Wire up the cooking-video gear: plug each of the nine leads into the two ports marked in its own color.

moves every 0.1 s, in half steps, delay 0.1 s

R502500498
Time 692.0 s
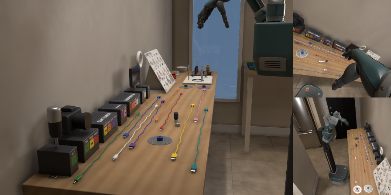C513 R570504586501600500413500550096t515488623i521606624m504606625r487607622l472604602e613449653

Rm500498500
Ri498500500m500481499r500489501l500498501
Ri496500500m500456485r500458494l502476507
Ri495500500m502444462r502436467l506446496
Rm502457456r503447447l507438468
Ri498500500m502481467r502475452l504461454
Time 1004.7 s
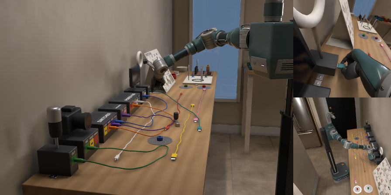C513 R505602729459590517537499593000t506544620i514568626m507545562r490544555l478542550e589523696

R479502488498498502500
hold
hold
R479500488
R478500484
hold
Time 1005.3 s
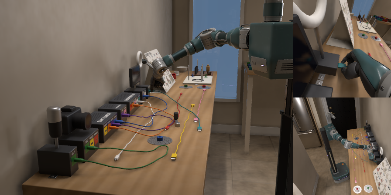C513 R504602729459590518539499592000t506546619i514570626m507545562r490544555l478542550e587523696

hold
R481500485498496502500
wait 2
R484500489t507514493i505472491
R487500494t500499500i500499500
R494500499t500499500i500501500
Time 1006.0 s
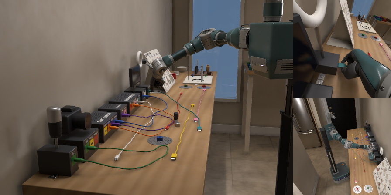C513 R504602729459590518539499592000t506546619i514571626m507545562r490544555l478542550e587523696

R501500504t501499500i500501500
R510498508t500498500i500500499
R516496509t500497500i500501499
R516496507t500497500i500502500
R513496504t500498500i500501500
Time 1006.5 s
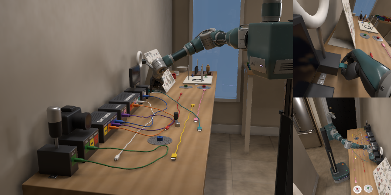C513 R503602729458589516537500593002t506542620i514574625m507545562r490544555l478542550e589523696

R510492500i500499500
R514486497t500503499i500497500
R522478489500498500500i500496500
R535472481500494500500t501505498
R547472460500486500500t501501500i500497501m500500501r500499501l500499501
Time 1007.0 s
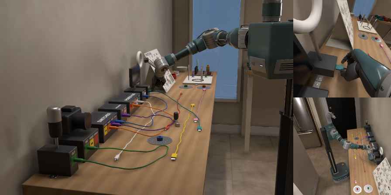C513 R507600730458589517537500593005t506539620i514573626m507545562r490544555l478542550e593522698

R553474440500478500500t504490503i500497500m500499506r500498504l500498504
R546480413500472498500t506487504i501497500m500500507r500496505l501498506
R532488394500468498500t507488504m500501507r500498506l500499504
R506494376499470496500t505493502m500500506r500499503l501498503
R486500370499472496500t503496501i500499499m500499504r500500502l501499503
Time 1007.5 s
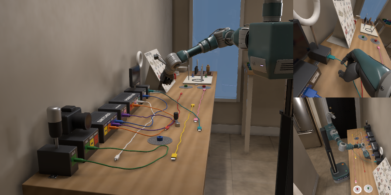C513 R518594713457590509519500598012t512530623i515569626m507544569r490540560l478540555e609522701

R471500365500472498500m500499504r500500502l501499503
R471500363500472498500i500499500
R471498363500472498500r500500502l500500502
R471498365500472498500r500500502e423498481
R471498365500472498500r500500502e415494474
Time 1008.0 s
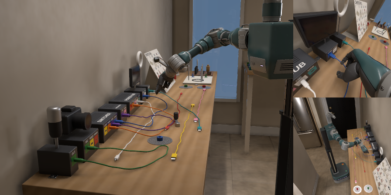C513 R512594680458591498494500600015t515527624i515568626m507544574r490540564l479539559e597522699

R471498365500474498500
R473500365500474498500
R471498365500472498500
R471498365500472498500
R471498365500472498500e412500436
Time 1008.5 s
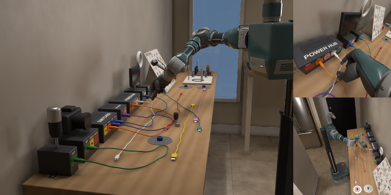C513 R504594646461591489471500596014t515527624i515568626m507544574r490540566l479539560e575522689

R471500365500474498500e412494428
R471498363500472500500e417496421
R471498363502472500500e425502419
R471498365502472500500
R471496365500474498500
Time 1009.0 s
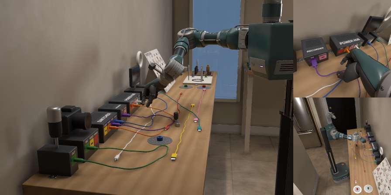C513 R497594611466592481449500586014t515527624i515568626m507544574r490540566l479539560e553522671

R471498365500474498500
R471498365502472500500
R471500365502472500500
R471498365500472500500
R471498365500474498500
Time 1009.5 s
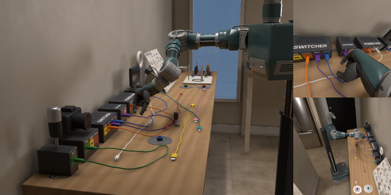C513 R489594578473593475431500572014t515527624i515568626m507544574r490540566l479539560e539523647

R471496365500474500500
R471498365502472500500
R471504367502470500500
R475512373502468500500
R478524390502468500500
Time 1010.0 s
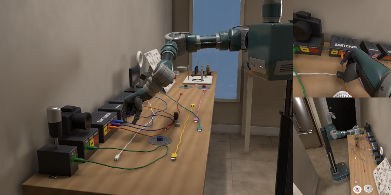C513 R482595544481594470415500553014t515527624i515568626m507544574r490540566l479539560e534525621

R482530410500468502500
R488532441500474502500
R493526465500482502500
R497516486500490500500
hold
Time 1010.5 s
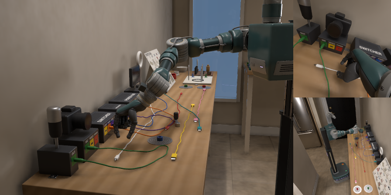C513 R478601523489594468405500532014t515527624i515568626m507544574r490540566l479539560e535531606

hold
hold
hold
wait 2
R502500502
hold
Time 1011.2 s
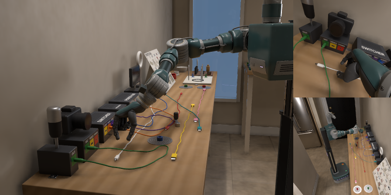C513 R478602523490594467405500530014t515527624i515568626m507544574r490540566l479539560e535531605

hold
hold
R502510500
R502520500
R502530500
R500532500
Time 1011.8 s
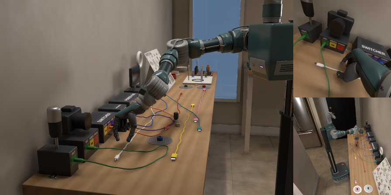C513 R478604523490594467405500530014t515527624i515568626m507544574r490540566l479539560e535533605

R502530500
R502524500
R504516497
R502512498
hold
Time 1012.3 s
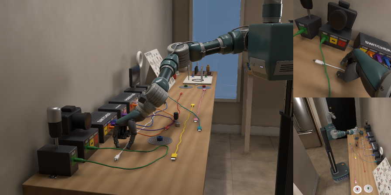C513 R477611523490594467405500530014t515527624i515568626m507544574r490540566l479539560e536537604

hold
hold
R502502500
R502504500
R504506499t500499501
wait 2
R502504500t500504500i500494500
R502502500t499505500
Ri500494500
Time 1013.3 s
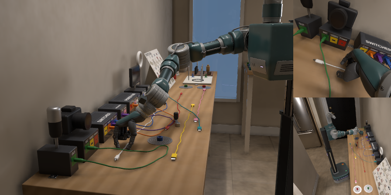C513 R478612523490594467405500530013t516527625i515567626m507544574r490540566l479539560e536537604

Rt499506500i500493500
Rt500506500i501494500
Rt500507500i501493500
Rt499508499i501493499
Rt499508499i501494499
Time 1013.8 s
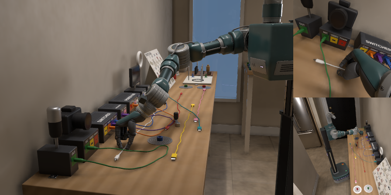C513 R478612523490594467405501530003t516532625i516557626m507544574r490540566l479539560e536537604

Rt499508499i501495499
R502502502i501496499
R504502511t499506499
R507502525t499507499i500496499
R514502542t498507499
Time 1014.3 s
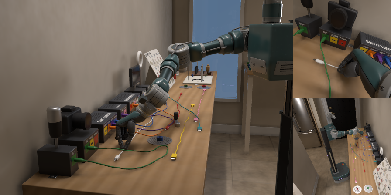C513 R478612523490594467405500530000t517539625i517551625m507544574r490540566l479539560e536537604

R519502555
R520502561t498505499i500498499
R520502561t499507497i501493498m500500499r500500499l500500499
R516502552t500512496i502488496m500500497r500500497l501500497
R514502538t500513495i503486495
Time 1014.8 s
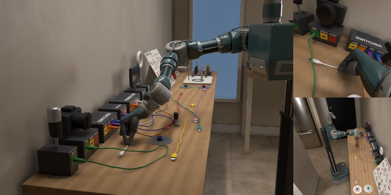C513 R481612536490594467405500530000t516543625i516553626m507544574r490540566l479539560e535535617

R508502519m500500497r500500497
R505502507m500500497r500500497l501500497
Rm500500497
Rm500500497r500500497
Rm500500497r500500497l500500498
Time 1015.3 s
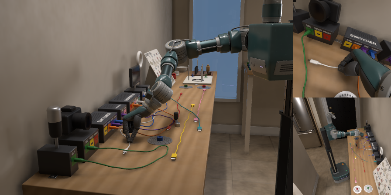C513 R483612541490594467405500530000t517543625i519552626m507544569r491540561l480539555e535534622

Rt499510496i500488495m500500498r500500498
Rt499501498i499496498m500500502r500500502l500500501
Rt498491499i498506499m499500506r499501505l500501504
Rt498488500i498511500r499501505
Rt498487500i498513500m500500505r499500505l500500504
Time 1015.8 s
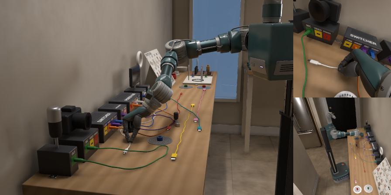C513 R483612541490594467405500530000t517541624i518552625m507544569r491540561l479539555e535534622

Rt498488500i498508500r500500503l500500502
Rt498490501i498504500r500500504
Rl500500501
Rt499498501
Rt501508498i501494498m500500499r500500498l500500499
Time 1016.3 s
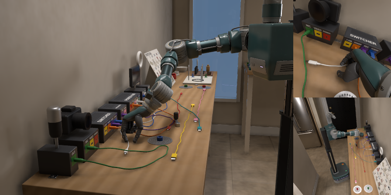C513 R483612541490594467405500530011t515528624i515564625m507544574r490540567l479539559e535534623

R501498496t501516496i502487496m500500497r500500497l501500497
R500490492t502520494i503483494r500500497
R499478484498500502500t501516495i502486495m500500497r500500497l501501497e498484488
R499466474495498503500t499489503i498510503m500500502r500500502l500500502
R498464460489494504500i498511504r500500502l500500502
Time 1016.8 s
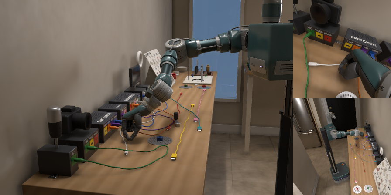C513 R482609539489594467405500530000t516542621i517553622m507544571r490540564l479540556e535533622

R499468443481488506500t499489503
R500474439477486507500l500500501
R502482447478488504500i500501500
R501488465486494503500
hold
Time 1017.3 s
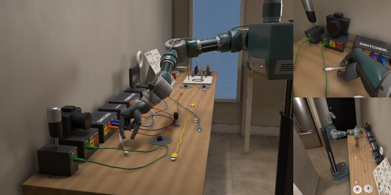C513 R482602526490587451402500522008t515530624i515563626m507544574r490540566l479540559e535533619

R501496496498500502500
R502498500
hold
R504500499500498500500
R503504493500494500500
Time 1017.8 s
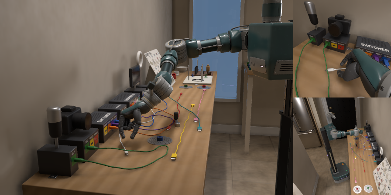C513 R482602525489586450402500521009t515530624i515563625m507544574r490540566l479540559e535533619

R499508486500486500500
R496514472500476500500
R495518464500470500500
R497520464500470500500
R498520470500472500500
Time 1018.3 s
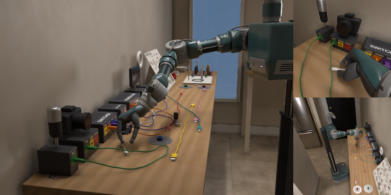C513 R481605520498586449400500504009t515530624i515563625m507544574r490540566l479540559e535534617

R500524482500482500500
R502526489500492500500
R504522497
R502516500
hold
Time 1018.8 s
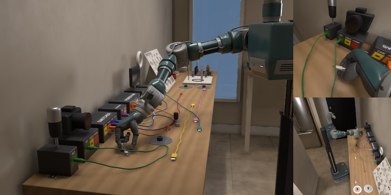C513 R481611516504586449400501493009t515530624i515563625m507544574r490540566l479540559e535537613

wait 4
R504502497
R504504497
hold
hold
Rt500505500i501495500
R502502500
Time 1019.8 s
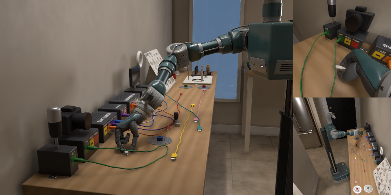C513 R481612516504586449400500493008t515530624i515563625m507544574r490540566l479540559e535538612

Ri500495500
Rt499505500i500495500
Rt499502499i500498499
Rt500507497i501493497m500500499r500501499
Rt500513495i502488495m500500497r500500497l500500497
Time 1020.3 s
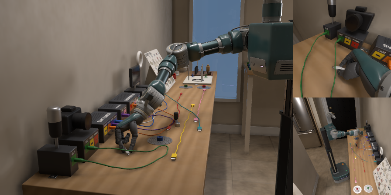C513 R481612516504586449400501493003t516533625i516558626m507544574r490540566l479540559e535537612

R504496497t501520493i503482493
R504488499t501524491i504478490m500500497r500500497l501500497
R505478497t501517494i503484494m500500497r500500497l501501498
R510470498t500509497i501490496m500500497r500500497l501501498
R511472496i501490496m500500497r500500497l500501498
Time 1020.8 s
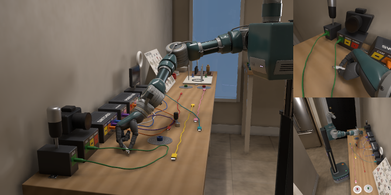C513 R481609516504586449400500493000t516536624i517557625m507544569r490540562l479540555e535536613

R508482498m500500497r500500497l500500498
Rt501510497m500500497l500500498
Rm500500497r500501498l500501498
hold
Rm500501498r500501498l500501499
R503498504506500501500
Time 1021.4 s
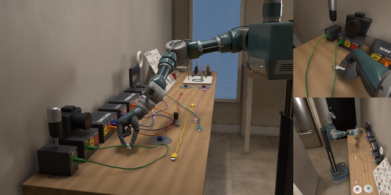C513 R482606516504586449400500493001t515535624i516557625m507544564r490541558l478542552e535534614

R502496512515500501500
R502492520523500502500m500500499r499502499l500500499
R501490526529500502500
R500488529533500504500
R502490528533500504500
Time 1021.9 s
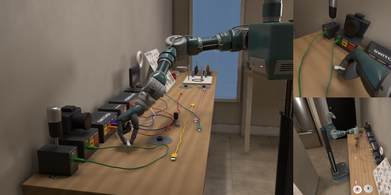C513 R482605521503593463400500493002t516535624i516557625m507545563r490543556l478542551e534529612

R503492524529500500500
R502494518520500500500
R502496510512500500500
R502498502
hold
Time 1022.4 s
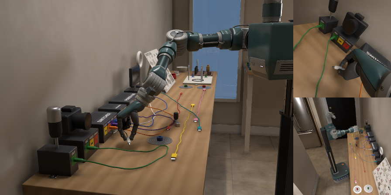C513 R482604527502598481400501493002t516535624i516557625m507545563r490543556l478542551e534523609

hold
hold
R504496501496504501500
R509494504492510502500
R518488509488522500500
R524482509482530502500
